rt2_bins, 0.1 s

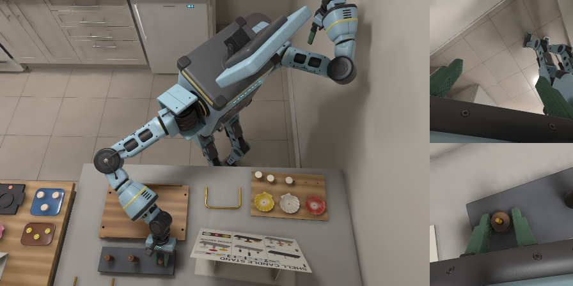R 329 -680 52, 36 -47 -80, -79 -61 0, 31. L 130 477 374, -1 0 -100, 0 -100 0, 110. Base. Camera 591 -582 1378, -34 30 -89, 69 73 -2

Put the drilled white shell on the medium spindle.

0 128 128 128 128 128 128 145 128 128 128 128 128 128 0 128 128 128
